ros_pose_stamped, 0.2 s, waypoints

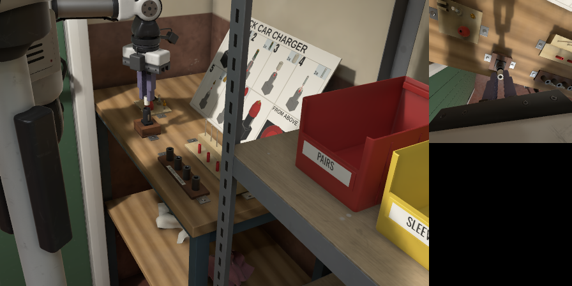R 716 112 956, -1 0 -100, -4 -100 0, 13. Base. Camera -182 -533 1447, 78 39 -49, 47 -88 5
pose: {position: {x: 0.7163, y: 0.1115, z: 0.9561}, orientation: {x: 1.000, y: -0.019, z: -0.007, w: 0.001}}
gripper: {position: 0.0134}
base: {forward: 0.0000, left: 0.0000, turn_left: 0.000}

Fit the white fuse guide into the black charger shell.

pose: {position: {x: 0.7163, y: 0.1116, z: 0.9508}, orientation: {x: 1.000, y: -0.019, z: -0.007, w: 0.001}}
gripper: {position: 0.0097}
